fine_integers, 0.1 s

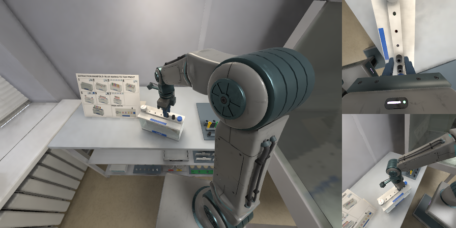R 421 262 182, 0 0 -100, 98 -21 0, 29. Base. Camera 2 164 641, 66 12 -74, 17 -98 0
42104,26173,18177,-24386,-19807,68,2875,0,0,0

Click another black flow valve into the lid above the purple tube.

42178,24074,20964,-24213,-20020,70,2875,-9,2,1
